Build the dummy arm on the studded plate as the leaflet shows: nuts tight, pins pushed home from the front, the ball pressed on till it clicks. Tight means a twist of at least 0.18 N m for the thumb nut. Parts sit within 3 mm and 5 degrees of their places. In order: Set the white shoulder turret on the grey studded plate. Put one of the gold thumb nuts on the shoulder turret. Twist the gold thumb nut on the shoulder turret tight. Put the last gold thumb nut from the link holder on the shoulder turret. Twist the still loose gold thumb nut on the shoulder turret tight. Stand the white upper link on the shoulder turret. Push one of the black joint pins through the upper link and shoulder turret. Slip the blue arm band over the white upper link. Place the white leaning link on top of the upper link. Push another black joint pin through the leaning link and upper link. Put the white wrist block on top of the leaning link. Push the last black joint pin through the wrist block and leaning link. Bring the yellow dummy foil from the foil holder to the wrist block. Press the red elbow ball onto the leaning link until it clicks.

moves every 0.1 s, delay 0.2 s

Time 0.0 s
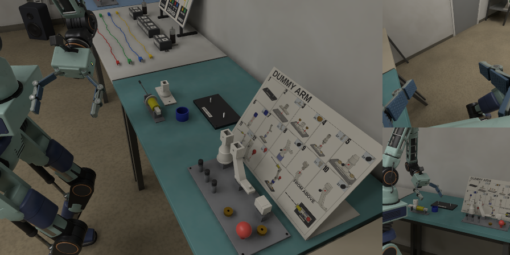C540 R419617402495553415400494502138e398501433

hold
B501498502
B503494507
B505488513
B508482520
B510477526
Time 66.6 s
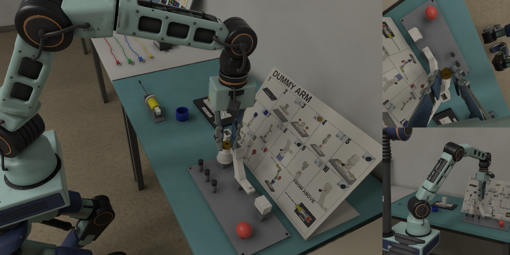C540 R523632396500600499403500476024e438548382

R495501555501466501500
R497504554500467500500
R498506555500467500500
R500509553501469499500
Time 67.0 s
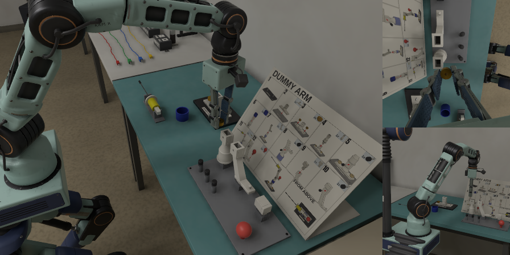C540 R521632420500600500428500431024e440549386

R502513553501470500500
R504516552501471500500
R506519551500472499500
R508523548501473499500
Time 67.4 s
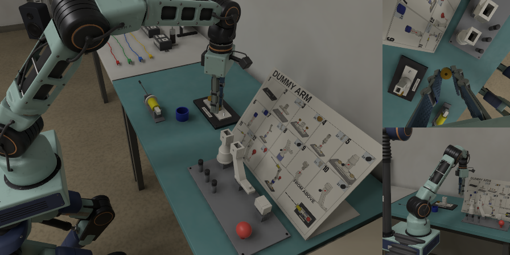C540 R521637443499600500467500406024e447554394

R510527545501476500500
R513530540501480500500
R515533538501482499500
R517536533500485499500
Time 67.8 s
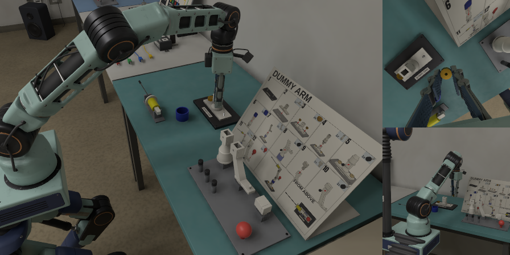C540 R524647463499600500505500400024e458566405

R517535527500489499500
R514528519501493499500
R509518510501496498500
R505508504
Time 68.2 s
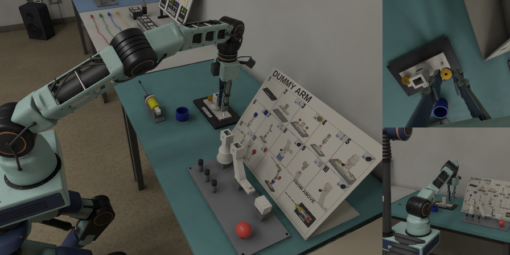C540 R531662477499600499525500403024e466582418

R502502501
R501499500500500500500
hold
R500500500
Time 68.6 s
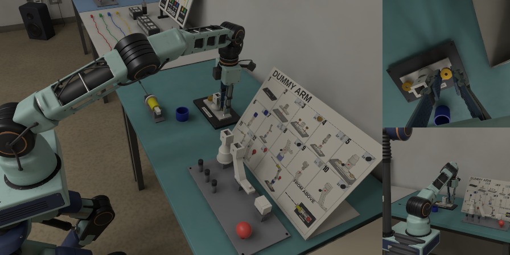C540 R532665479500600500528500404024e467586421

hold
R499502500
R499505500
R500506500
R500506500
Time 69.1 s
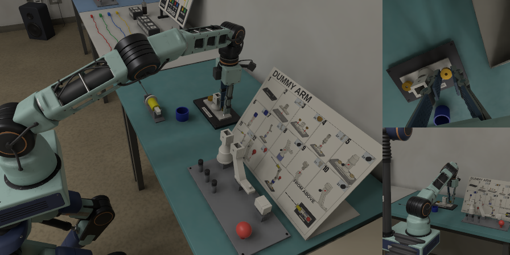C540 R532666479500600500528500404024e467587421

R500507500
R500508500
R500505500
R500501500
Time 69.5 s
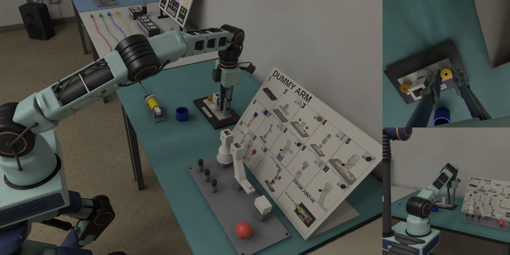C540 R532668479500600500528500404024e467587421

hold
hold
R501500500500523500500
R501500500500546500500
R501500500500555500500
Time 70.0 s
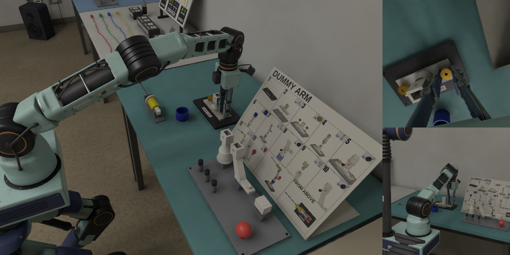C540 R532670478500600500528500404024e467588420

R501500500500556500500
R501500500500555500500e497498504
R501500500500555500500
R501500500500555500500
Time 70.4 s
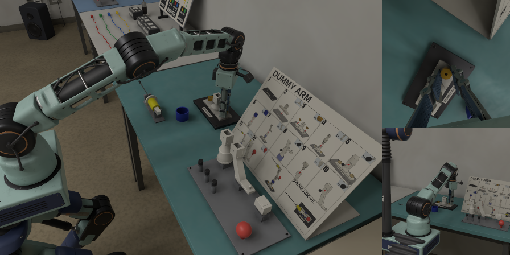C540 R532670479500600500455500411024e466586423

R501500500500556500500
R500500500499556500500
R500500500499555500500
R500500499500556500500
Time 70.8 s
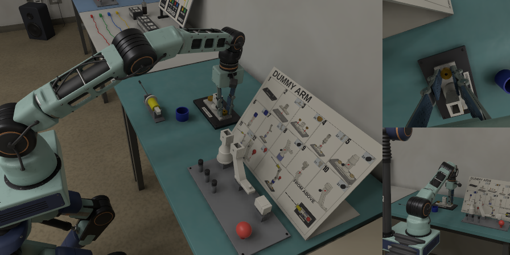C540 R532670479500600501404500474024e464585425

R500500499500555500500
R500500500499555500500
R500500500499555500500
R500500500500556500500
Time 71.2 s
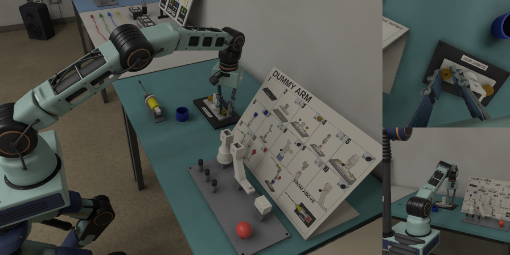C540 R532670479500600501415500553024e462583428

R500500500500555500500e497498504
R500500500500555500500
R500500500500556500500
R500500500500555500500
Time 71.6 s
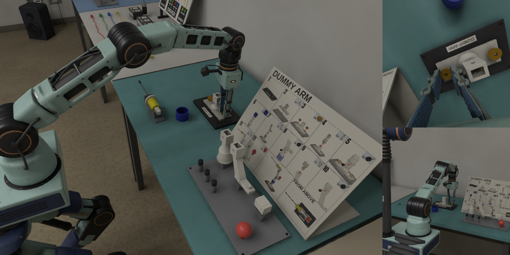C540 R533670478500600500481500598024e461583431

R500500500500554500500
R500500500500556500500
R500500501499556500500
R500500501499555500500
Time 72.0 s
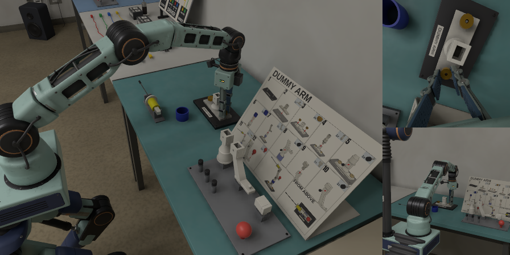C540 R533670478500600500560500580024e459582434

R500500501500555499500
R500500501500555499500
R500500501500555500500
R500500501500556500500
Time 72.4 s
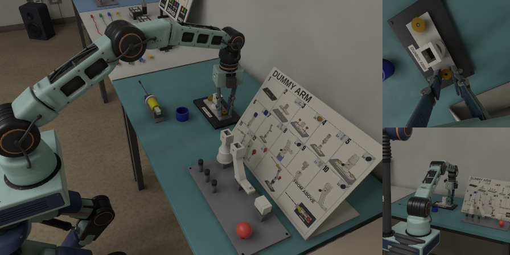C540 R532670478500600500600500509024e457582437

R500500501500549500514
R500500501500509500505
R500499501500468500500
R500500499500448500500
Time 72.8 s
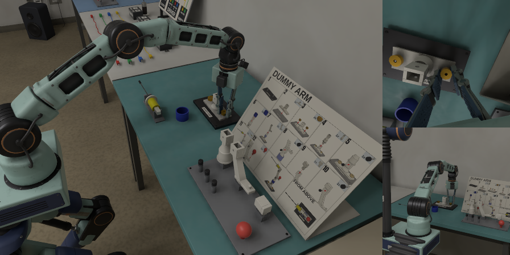C540 R532670478500600500577500436025e455583441

R501500499500444500500
R500500499500445500500
R500500500500445500500e505499489
R500500500500444500500
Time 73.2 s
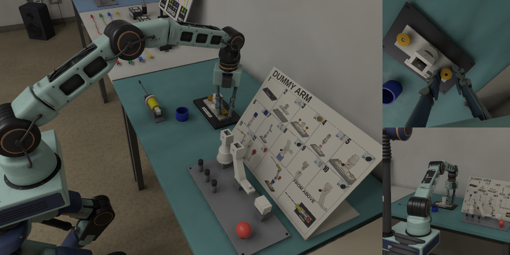C540 R532670479500600500600500493029e456583438

R500500500500444500500
R500500500500445500500
R500500499500446500500
R500500500500445500500
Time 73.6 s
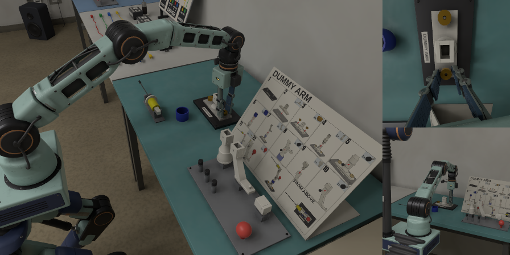C540 R532670479500600500572500569029e458582435

R500500500500445500500
R500500500500445500500
R500500500500444501500
R500500500500445501500
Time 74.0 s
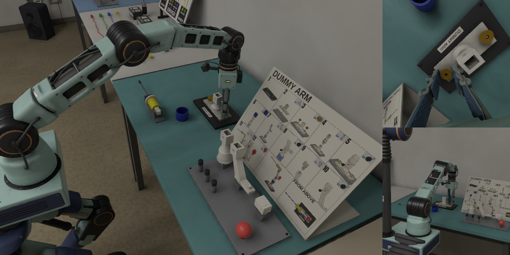C540 R532670479500600500498500600029e460582431

R500501500500444500500
R500501500500445500500
R500500500500445500500
R501500499500444500500
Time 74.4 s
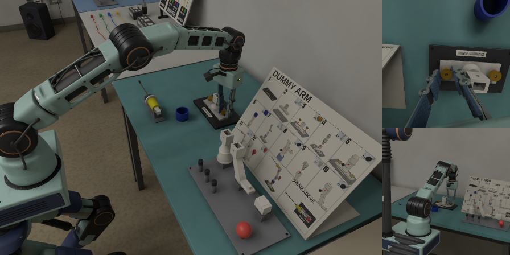C540 R532670478500600500425500566029e462583429

R500499500500445500500
R500500500500445500500
R500500500500445500500e505504491
R500501500500445500500
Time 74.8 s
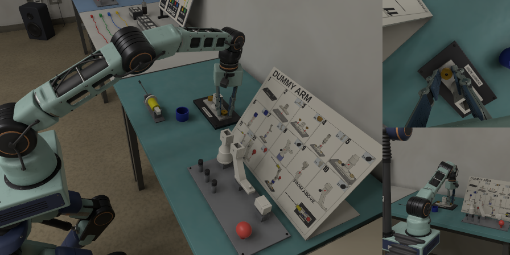C540 R532670479500600500401500489029e464585426

R500501500500445500500
R500500500500444500500
R500500500500445500500
R500500500500446500500
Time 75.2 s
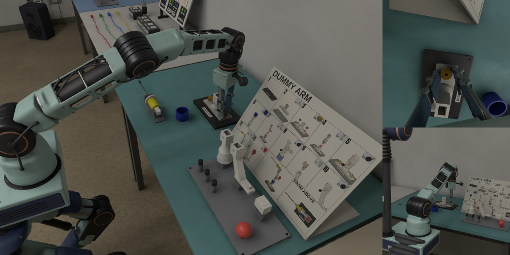C540 R532670479500600500441500419029e466586423

R500500500500448500500
R500500500500467500500
hold
R500500500500498500500
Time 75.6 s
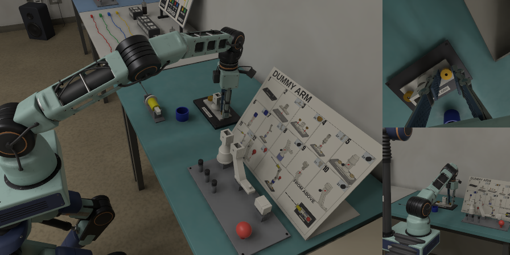C540 R532670478500600500518500402029e467588421

hold
hold
R500500500500524500486
R500500500500547500500
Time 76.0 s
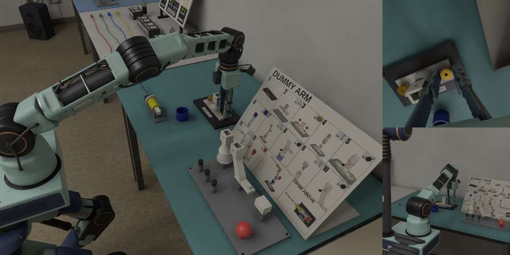C540 R532670478500600500528500404029e467588421

R500499500500555500500
R500499500500555500500
R500499500500556500500e497497503
R500499500500556499500
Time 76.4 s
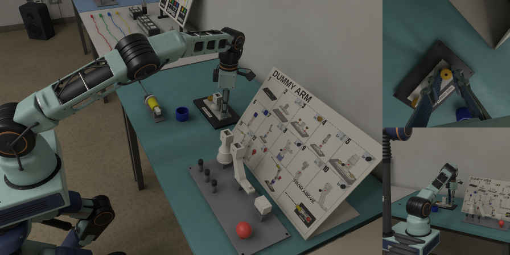C540 R532670479499600500475500403025e466587422

R500499500500556500500
R500499500500555500500
R500499500500555500500
R500499500500556500500
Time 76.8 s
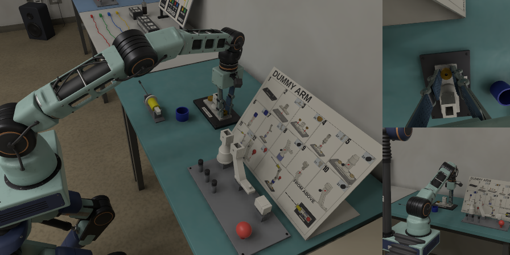C540 R532670479500600500411500454024e465585424

R500499500499556500500
R500499500499555500500
R500499500500556500500
R500499500500556500500
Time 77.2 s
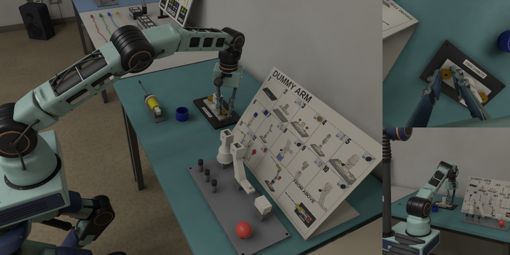C540 R532670478500600500406500534024e463584427

R500499500500555500500
R500499500500555500500
R500499500500556500500
R500499500500555500500e497498504
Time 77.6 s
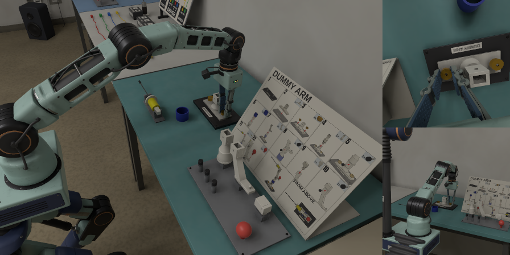C540 R532670478500600500462500592024e461583430

R500499500500554500500
R500499500500555500500
R500499500500556500500
R500499500499555500500
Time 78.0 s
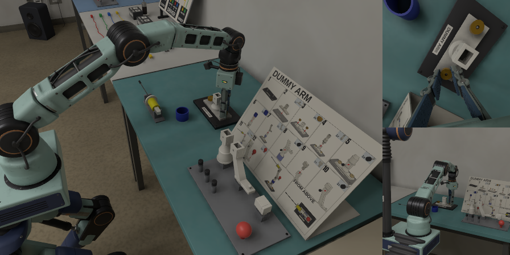C540 R532670478500600500542500591024e459582433

R500499500499555500500
R500499500500556500500
R500499500500555500500
R500499500499555500500
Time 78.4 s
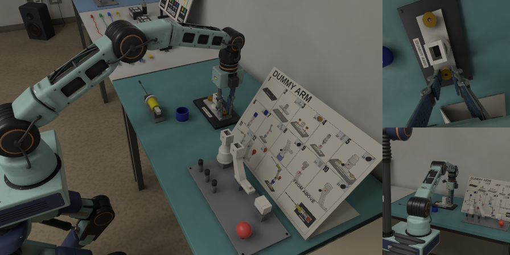C540 R532670478500600500596500529024e457583436

R500499500499556500500
R500499500500548500514
R500499500500509500505
R500500500499467500500
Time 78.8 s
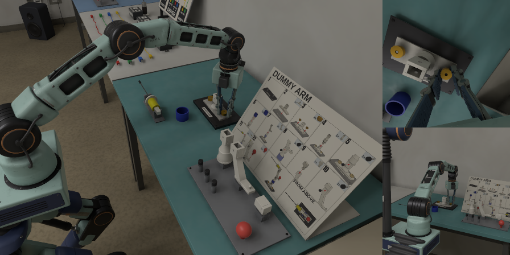C540 R532670478500600500586500449024e455583440

R500502500499448500500
R500501499500445500500
R500500500500445500500
R499500500500445500500
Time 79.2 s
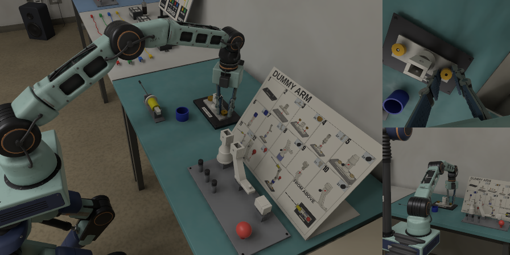C540 R533670479500600500596500472030e456583439

R500500500500445500500
R500500500500445500500e507500489
R500500500500444500500
R500500500500444501500
